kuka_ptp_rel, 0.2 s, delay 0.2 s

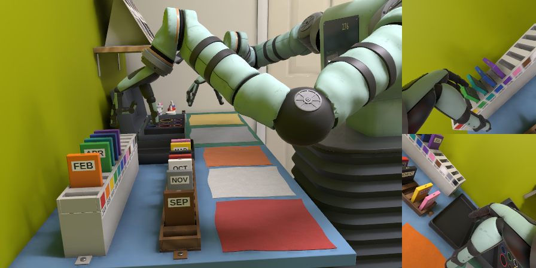R joints 44 67 -37 138 80 -108 104, 415 -215 179, 0 0 -100, 100 0 0, 81, tips 13 -10 103, 18 89 104, 3 90 105. L joints 55 31 -24 96 68 -116 78, 586 155 206, 2 -1 -100, -100 0 -2, 51, tips 13 4 105, 12 -83 105, 5 -36 63. Torso joints 281. Base. Camera 480 829 345, -4 -97 -25, -100 5 -3

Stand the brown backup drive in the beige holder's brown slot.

R: PTP_REL {A1 -0.06, A2 0.04, A3 0.04, A4 0.01, A5 -0.02, A6 0.07, A7 -0.05}
L: PTP_REL {A1 -6.17, A2 3.94, A3 2.19, A4 5.37, A5 0.02, A6 2.17, A7 -1.83}
L: GRIP(51.1)
